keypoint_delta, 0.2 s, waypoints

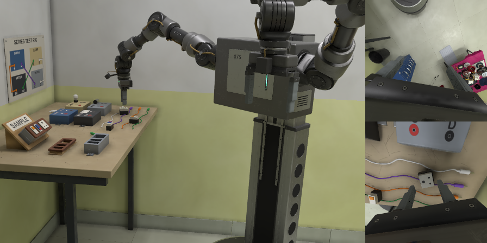R -301 450 2117, 0 100 0, -26 0 96, 56. L 219 199 969, 0 100 0, 69 0 -72, 110. Base. Camera 523, 1 25 97, 100 -3 0

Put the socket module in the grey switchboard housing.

R500532501500499500501499501 L500500501 B500500500
